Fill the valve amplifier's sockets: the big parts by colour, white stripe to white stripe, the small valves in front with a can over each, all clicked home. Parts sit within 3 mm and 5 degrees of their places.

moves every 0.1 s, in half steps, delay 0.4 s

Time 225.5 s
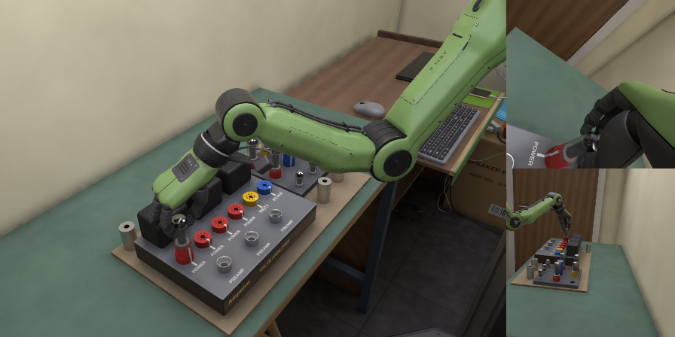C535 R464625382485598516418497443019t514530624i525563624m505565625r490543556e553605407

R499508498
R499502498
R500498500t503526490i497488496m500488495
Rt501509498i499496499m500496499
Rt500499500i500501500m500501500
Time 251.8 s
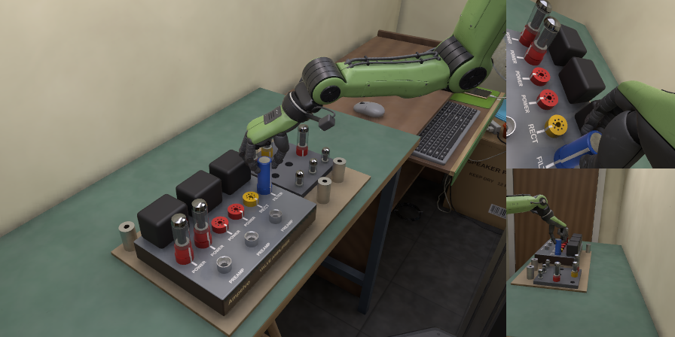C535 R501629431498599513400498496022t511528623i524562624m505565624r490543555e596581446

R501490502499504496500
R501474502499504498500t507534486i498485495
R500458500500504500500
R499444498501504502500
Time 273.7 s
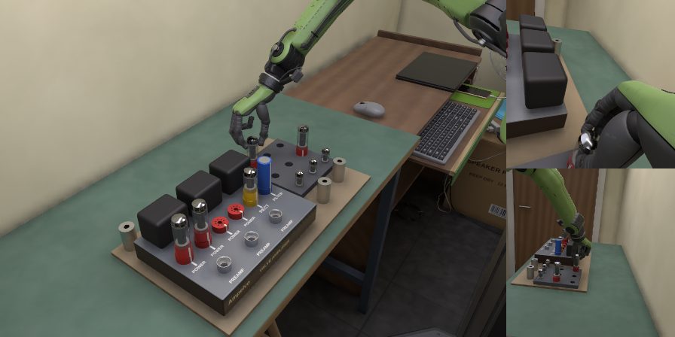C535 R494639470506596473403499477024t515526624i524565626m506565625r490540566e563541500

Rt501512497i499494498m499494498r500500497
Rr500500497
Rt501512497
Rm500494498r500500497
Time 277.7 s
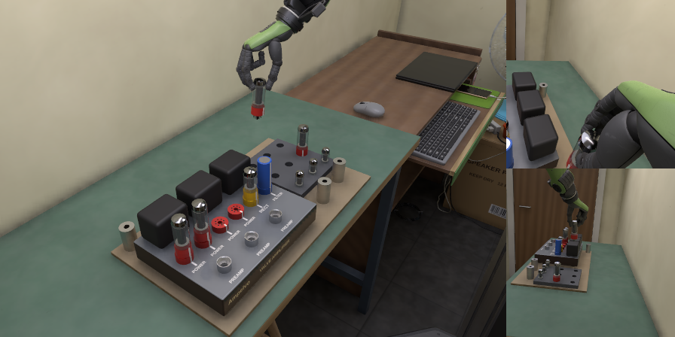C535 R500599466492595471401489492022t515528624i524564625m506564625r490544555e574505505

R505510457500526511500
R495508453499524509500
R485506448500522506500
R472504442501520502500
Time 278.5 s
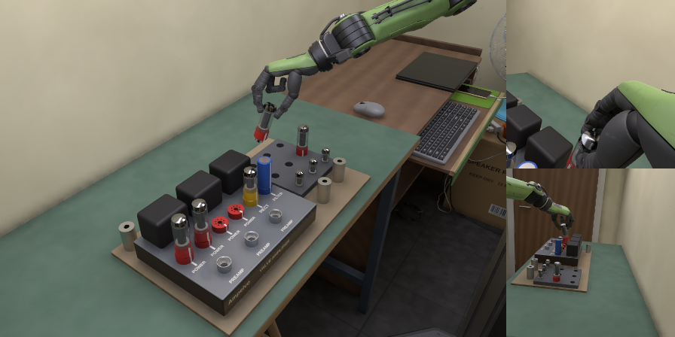C535 R503606448465591479409472530022t514528624i524564625m506564625r490544555e605556492

R439496412496498484500
R447498409494494483500
R455502408494490483500
R462506410496486482500
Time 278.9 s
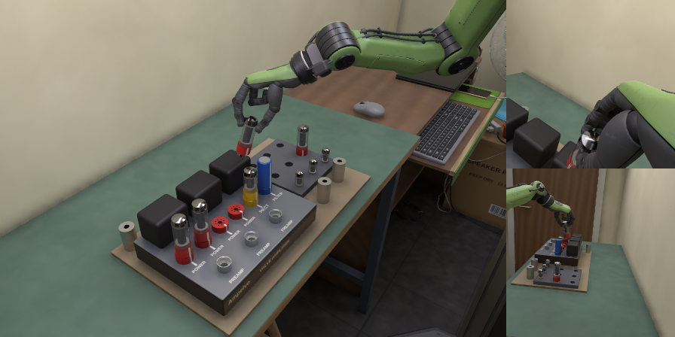C535 R492605432468593480410478538022t514528624i524564625m506564625r490544555e599579465

R471512423496486484500
R479514444499490485500
R489510470499494492500
hold
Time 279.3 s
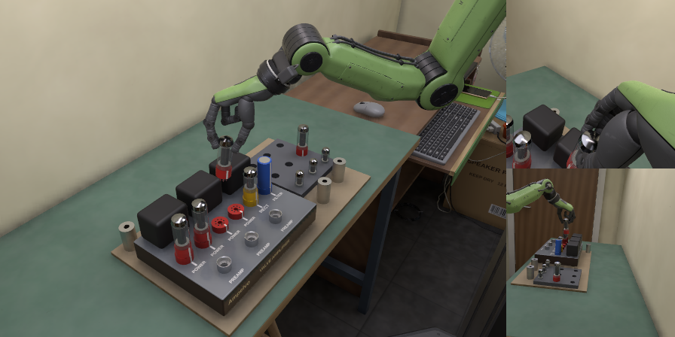C535 R481605413482595475406491534022t514528624i524564625m506564625r490544555e583586439

R502498499500500500500
hold
hold
R499520498504496499500
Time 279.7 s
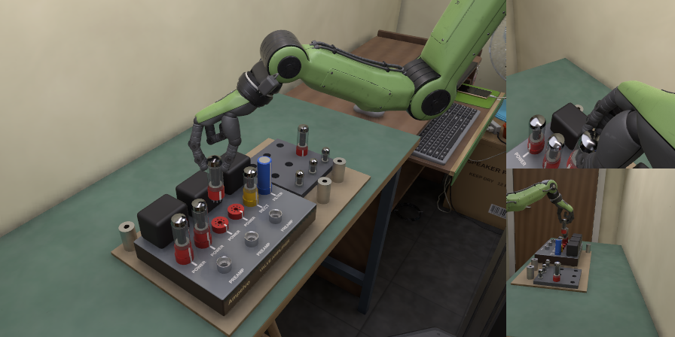C535 R478608402492596473404499527022t514528624i524564625m506564625r490544555e574585427

R501538497506492498500
R502548499504494499500
R502546499502496499500
R502538499t502516495
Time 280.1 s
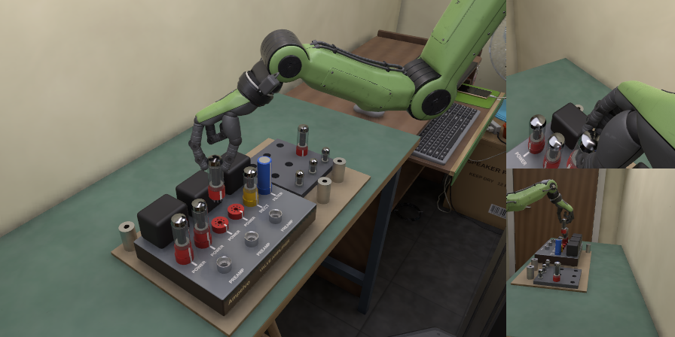C535 R478608402492596473404499527022t514528624i524564625m506564625r490544555e574585427

R500526500
R500518500
R500514500
R501512502
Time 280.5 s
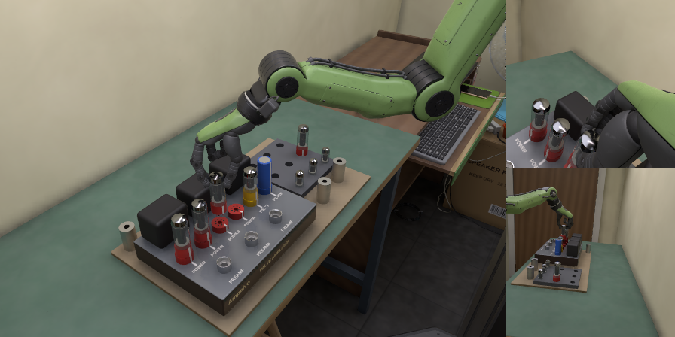C535 R478618402494597476403500523022t514528624i524564625m506564625r490544555e575585426

R501510502
R501512502
R501512502503498501500
R500508500508490499500
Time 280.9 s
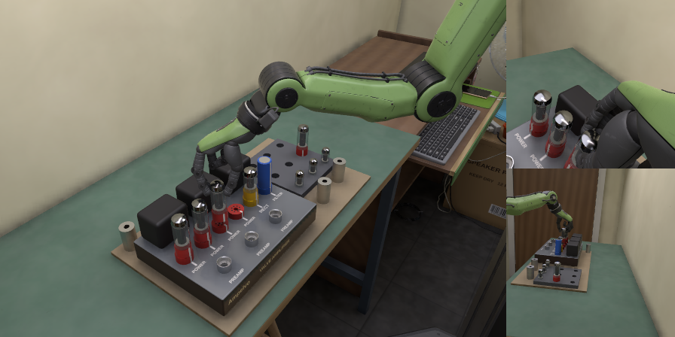C535 R478622402494597476403500523021t515528624i524564625m506564625r490544555e576586426

R499504498514482497500
R499500496516478498500
R499500496518476497500
R500500496518476497500
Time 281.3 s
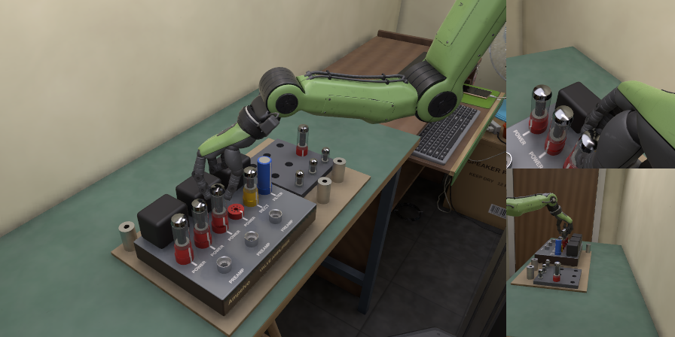C535 R478625403494597477402499521021t515528624i524564625m506564625r490544555e577586427

R501502497516478498500
R500502500511486500500
hold
hold
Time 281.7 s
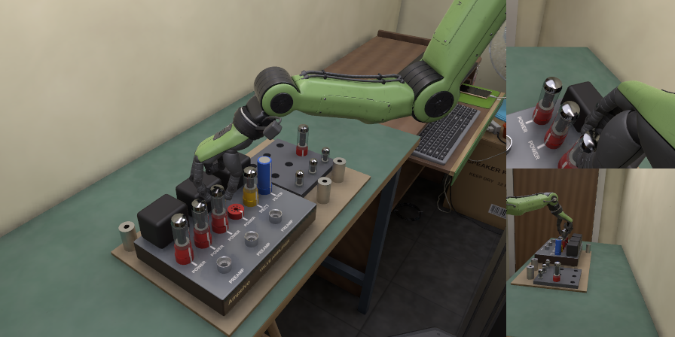C535 R478625402499599489400499505021t515528624i524564625m506564625r490544555e575585425

R500510500t501519494i498490497m500490496
R502520499t502530488i498485494m500485493r500499501
R503526501t502532487i498484494m500484493
R503534503501500497500t503533486i498483494m499483492
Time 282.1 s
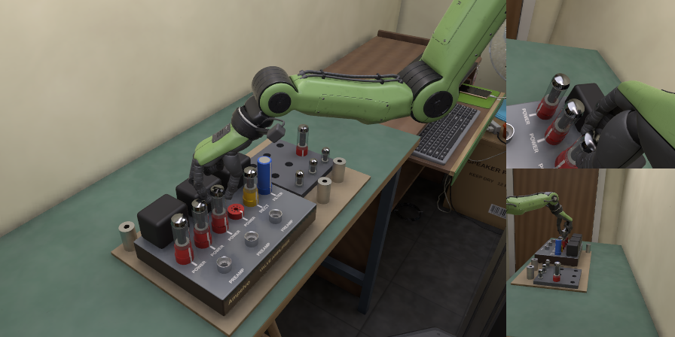C535 R478625402500600495400499496021t515528624i524564625m506565625r490544555e574585424

R503534503
Rt504533486r500501499
R502532499
hold
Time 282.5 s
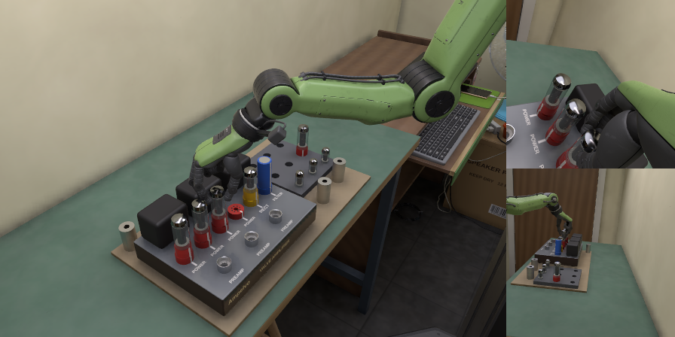C535 R478626402498600494400498496020t515529624i524563625m507564625r490543556e574585424

R503528501500500496500
R503518501
R502508499
R502500499
R502496499t503525491i497488496m500487495
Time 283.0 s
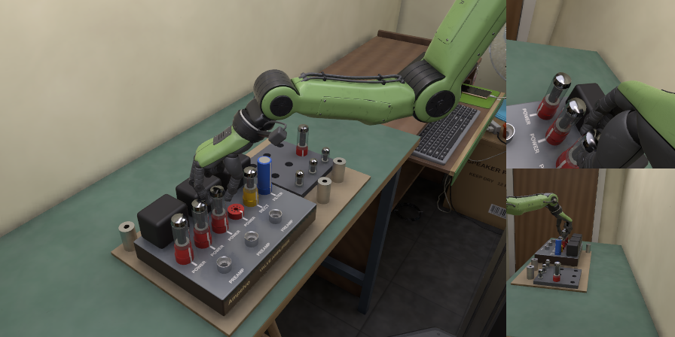C535 R478626402498600494400498496019t515529623i525562625m505564625r490544555e574585424

Rt501509498i499496499m500495499
R503498501t500499500i500501500m500501500
Rt500498500i501502500m500502500
Rt500497500i500503500m500503499
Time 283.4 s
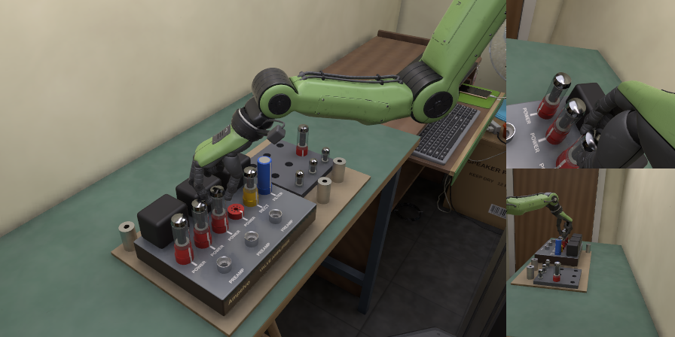C535 R478625402500600494400500496020t515529624i525563625m505564625r490544555e574585424

Rt500496499i500503499m500503499
R500496500t500493500i499507499m500507499r500498504
R500476500i499506500r500497506
R500454504498504501500t500496501m501503501r500498507
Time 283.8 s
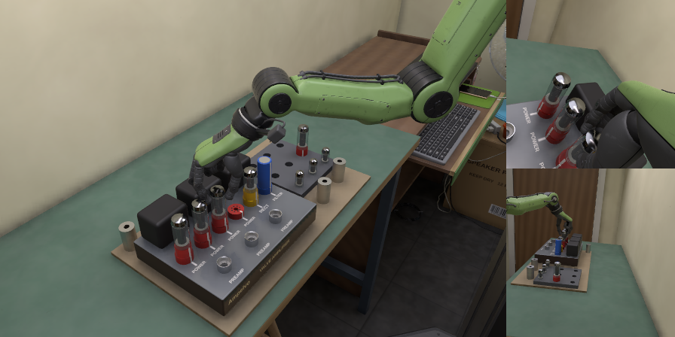C535 R478625402500600495400500496025t515527624i525566625m505567626r490544555e574585424

R508442527497514503500r500499506
R518442555495524504500r500499505
R532464580496532501500
R542490595497536499500
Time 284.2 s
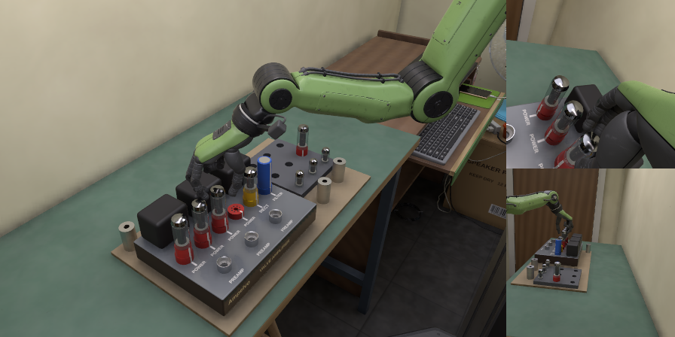C535 R479622402500600494400499496037t515521624i524572625m506574625r490541560e574585424

R548508600500536500500
R550514599500534500500
R553518596500534500500
R555520595502534499500
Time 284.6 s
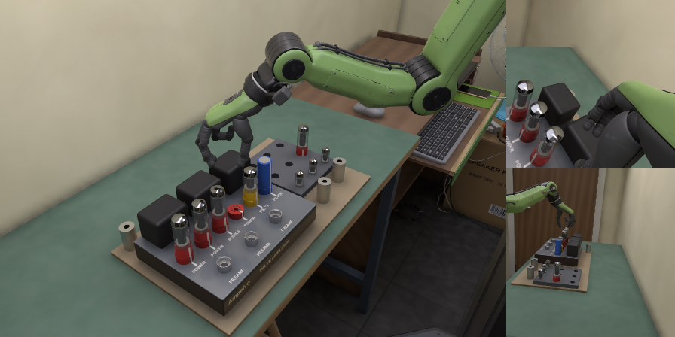C535 R483612415497600492401498516039t515520624i524573625m506573626r490540566e577585433

R555522595502534499500
R556524594502534499500
R558524592500534500500
R559522589500536500500
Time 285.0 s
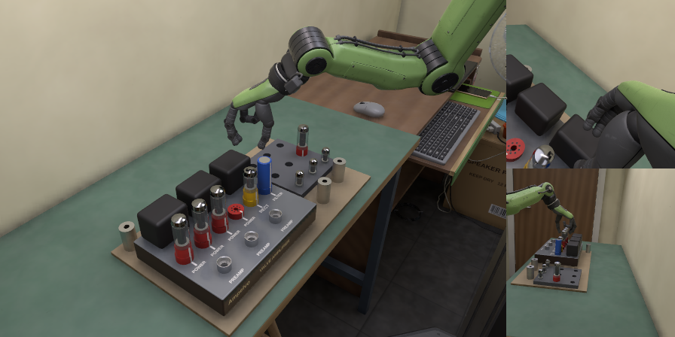C535 R494616436494600493409498540039t515520624i524573625m506573626r490540566e587584451

R561522588501536502500
R561524588503536501500
R563524588503534501500
R561522584503534501500
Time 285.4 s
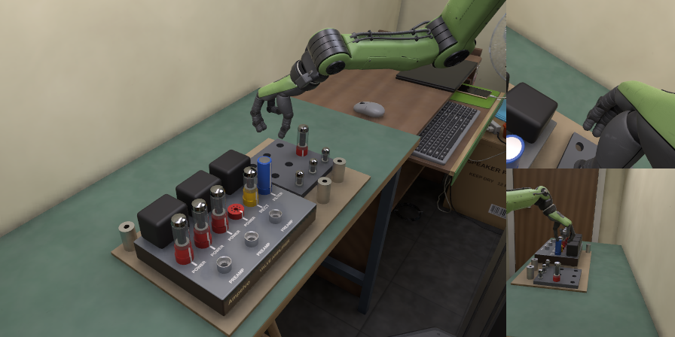C535 R507621456493600495422498562039t515520624i524573625m506573626r490540566e598577469

R551516568503530501500
R538512550503522501500
R521506526503512501500
R507502508
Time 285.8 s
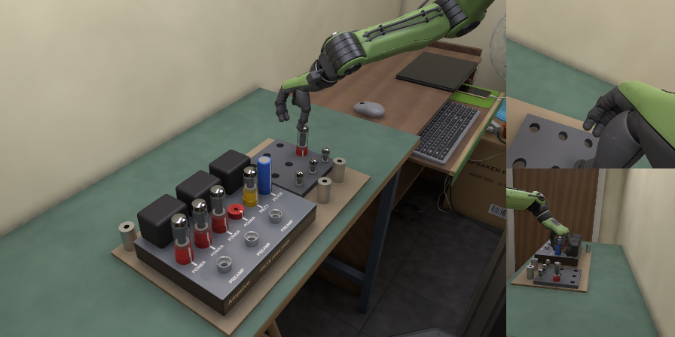C535 R520626475491600497440496580039t515520624i524573625m506573626r490540566e606566483

hold
hold
R499516498497498499500
R500534500497496497500t500502500i500498500m500498499
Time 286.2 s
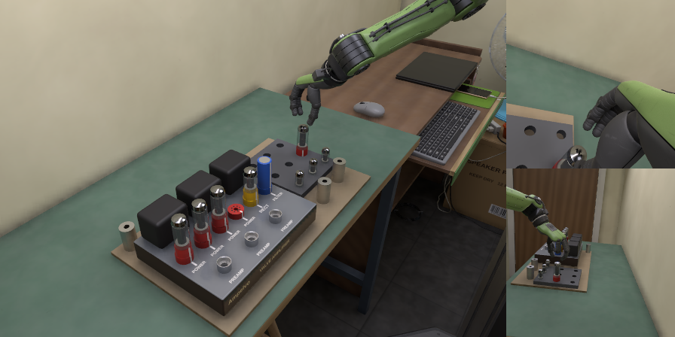C535 R527628484490599500452495587039t515520624i524573625m506573626r490540566e610558490

R500540500497494497500t501505500i500499500m500497499
R500534500497494497500t500503500i500498500m500496500
R500528500497496499500t500504500i500496500m500496500
R500522500497496499500t500504500m500496500
Ri500496500m500495500
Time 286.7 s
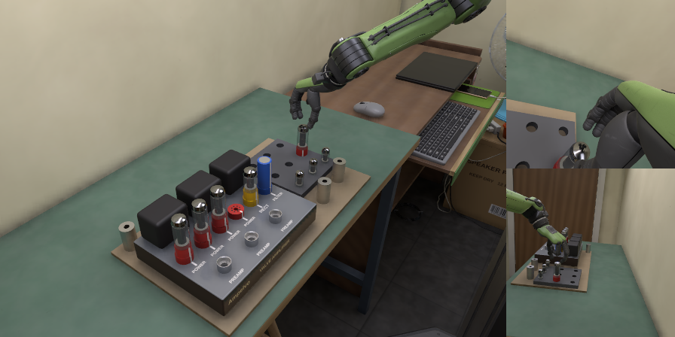C535 R527632484491600498451497587038t515520624i524573625m506573626r490540566e610560488

R500504500t500504500i500496500m500495500
R500500500t500504500i500496500m500498500
Rt500499500i500496500m500501500
Rt500503499i500499500m500498499
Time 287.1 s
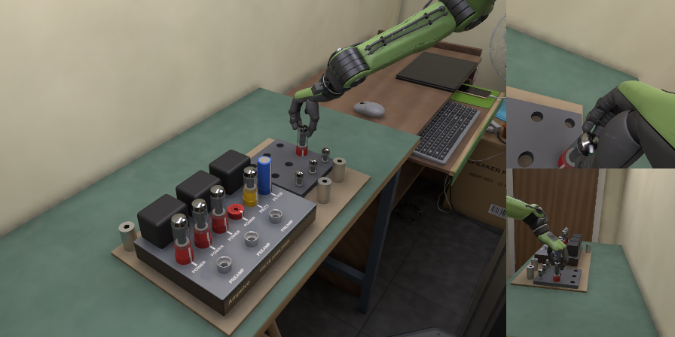C535 R527638484493600496447500585029t515525624i524569625m506568625r490540566e611563485

Rt501510498i499497499m500494498r500501498
Rt501514497i499496499m500493498r500500497
hold
R500496500t501513497i499494499m499493498r500500497
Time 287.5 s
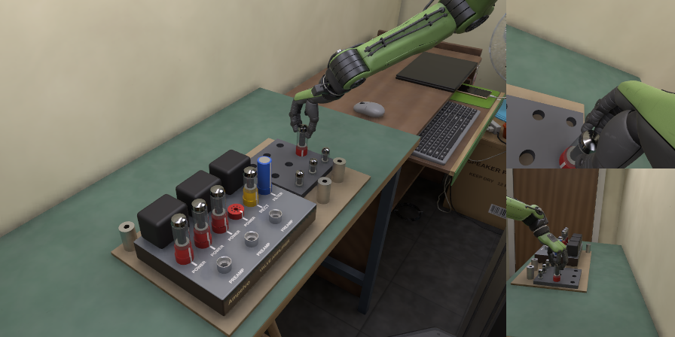C535 R527639484493600495447500585025t515526625i524566625m506566625r490540566e611564485

R501478497503504501500i499493498r500500497
R499458492505504502500
R480446469505492502500r500500497
R459444447506480500500t501514496m500493497
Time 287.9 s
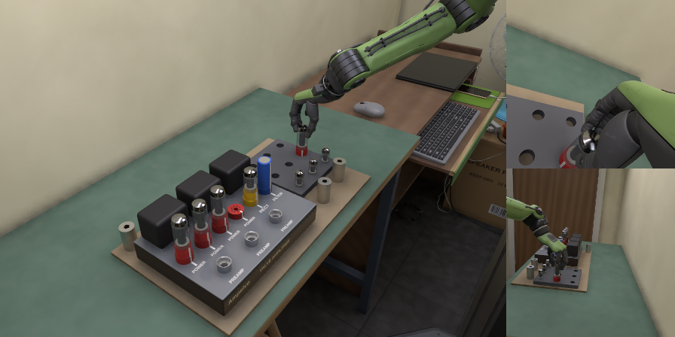C535 R527639484493600495447500585023t515528624i524566625m507565625r490540563e611564485

R447448432504474499500t501516495i499492498m500492497r500501497
R443452427502474499500t501517495
R442454425500476500500r500501498
R445454427501476502500r500501499
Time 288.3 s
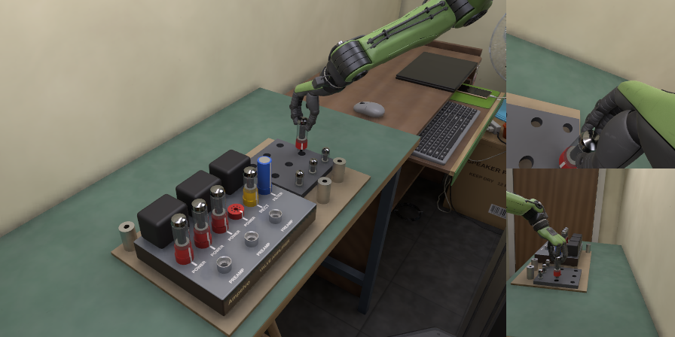C535 R526631482492600498446497584022t515528624i524565625m506564625r490540560e610561487

R446452429501476502500
R445452427501476502500r500501499
R444454425499474503500
R444456425499474503500
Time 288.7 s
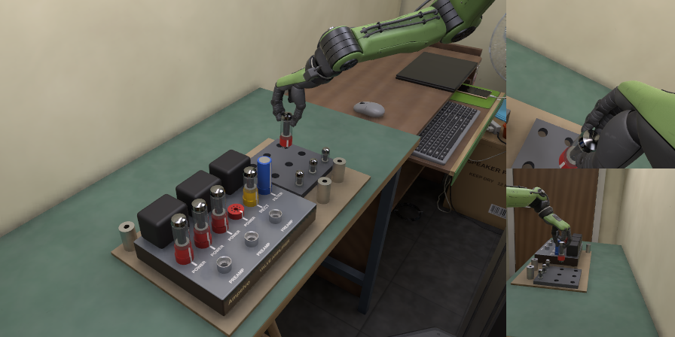C535 R514620467493600498432496573022t515528624i524565625m506564625r490541557e603569480

R445460422498474501500
R447468420498472501500
R449476414496470501500
R456486410496470501500
